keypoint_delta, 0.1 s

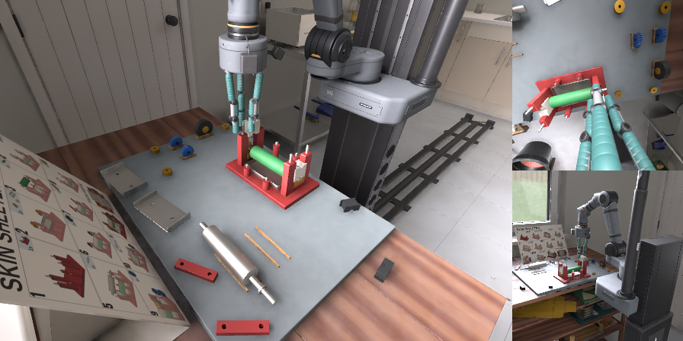R -23 320 617, 0 100 -1, -95 0 30, 27. Base. Camera 467, 2 60 80, 100 -3 0

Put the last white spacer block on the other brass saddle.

R500510500490500503510500497 B500500500
